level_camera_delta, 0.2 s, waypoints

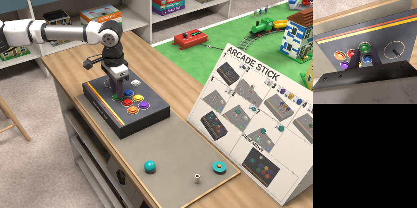R -139 682 887, 0 100 0, -56 0 83, 30. Camera 773, 0 64 77, 100 0 0

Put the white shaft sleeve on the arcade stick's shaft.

R511478486500500500494
